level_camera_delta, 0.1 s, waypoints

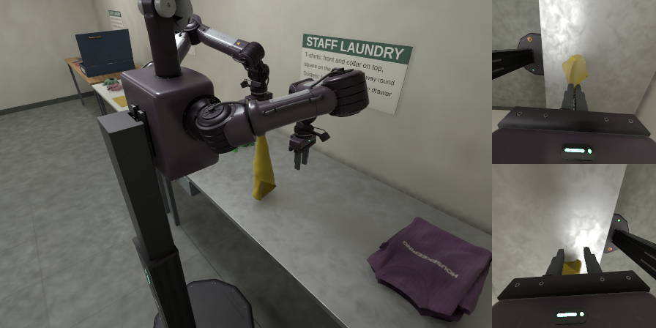R 189 578 898, 0 100 0, -67 0 -74, 37. L 39 488 1093, 0 100 1, 80 0 60, 2. Base. Camera 1693, -2 54 84, 100 4 0

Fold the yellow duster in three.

R499500501500500500500 L498500502500500500502
